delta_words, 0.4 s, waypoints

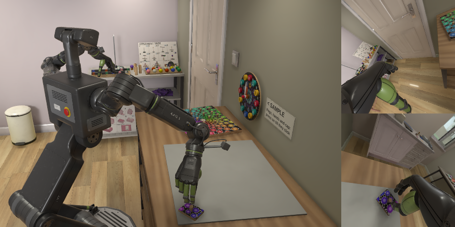R 74 672 830, -1 100 0, -34 -1 -94, 25, tips 15 26 125, 24 66 126, 6 67 125, -10 40 66, -21 39 60. L -394 513 1798, 0 100 0, -64 0 -77, 96, tips 15 12 123, 21 -106 124, 4 -106 125, -13 -107 122, -28 -104 102. Base. Camera 748, 0 40 92, 100 0 0

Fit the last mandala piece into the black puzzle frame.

R down 44 away 2 tipaway 0t500499500i500500500m500500500r500500500l501500499 L right 0 B500500500
